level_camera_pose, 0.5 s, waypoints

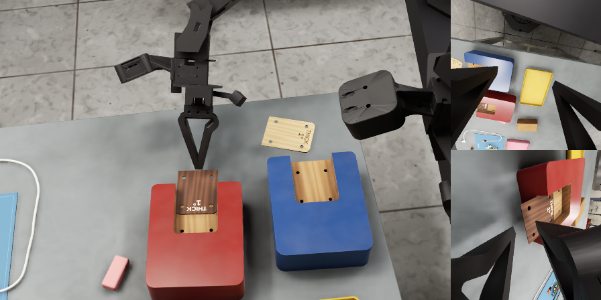R -80 770 549, -8 67 -74, 7 -73 -68, 26. L 186 574 374, -1 100 0, 1 0 -100, 66. Camera 810, -4 81 59, 100 5 0
R480692387492567426507427432026 L547644344499600500501500400066

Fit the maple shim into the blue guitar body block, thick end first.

R480692385491567426492426433026
